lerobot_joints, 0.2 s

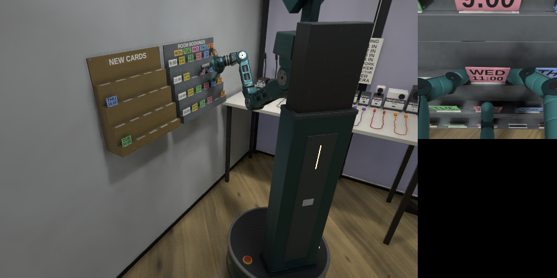R joints -10 49 98 68 -88 103, 629 268 1014, 57 59 -57, 42 -81 -41, 54, tips 0 -36 152, 32 19 152, -29 17 152. Torso joints 480. Base. Camera -862 534 1367, 87 -17 -46, -19 -98 -1
{"j1.pos": -9.6, "j2.pos": 49.0, "j3.pos": 98.0, "j4.pos": 68.2, "j5.pos": -88.0, "j6.pos": 103.0, "grip.pos": 37, "thumb_x.pos": 0.0, "thumb_y.pos": -36.1, "thumb_z.pos": 152.4, "index_x.pos": 32.2, "index_y.pos": 18.6, "index_z.pos": 152.3, "middle_x.pos": -28.7, "middle_y.pos": 16.6, "middle_z.pos": 152.0, "t1.pos": 479.7, "forward.pos": 0.0, "left.pos": 0.0, "turn_left.pos": 0.0}

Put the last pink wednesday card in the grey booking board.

{"j1.pos": -8.9, "j2.pos": 48.6, "j3.pos": 100.0, "j4.pos": 68.8, "j5.pos": -89.0, "j6.pos": 104.4, "grip.pos": 37, "thumb_x.pos": 0.0, "thumb_y.pos": -37.1, "thumb_z.pos": 152.4, "index_x.pos": 33.2, "index_y.pos": 19.1, "index_z.pos": 152.3, "middle_x.pos": -29.5, "middle_y.pos": 17.2, "middle_z.pos": 151.2, "t1.pos": 479.7, "forward.pos": 0.0, "left.pos": 0.0, "turn_left.pos": 0.0}
